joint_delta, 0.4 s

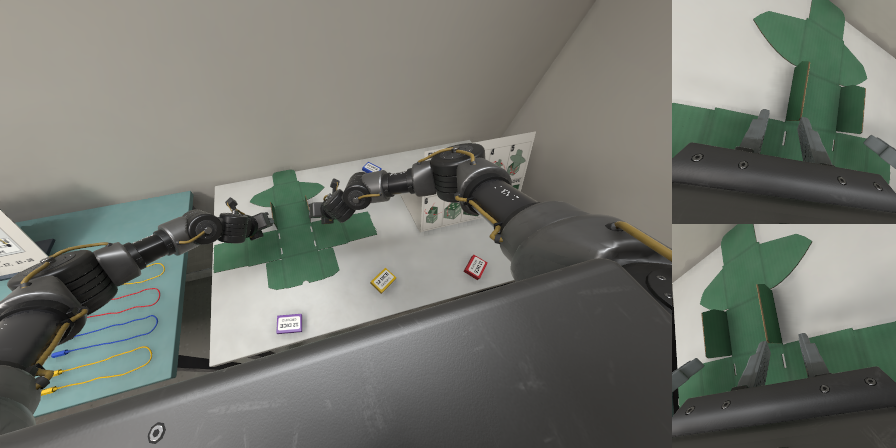R joints 66 21 -106 81 -25 -36 137, 619 -86 70, 55 24 -80, -1 -96 -29, 40. L joints 56 25 -88 81 -28 -37 121, 623 108 70, 54 -26 -80, -2 -96 29, 40. Torso joints 943. Base. Camera 118 -19 765, 53 -14 -84, -26 -97 0

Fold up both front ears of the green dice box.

R474503470650395294590501 L466530448664469293547500 B500500500
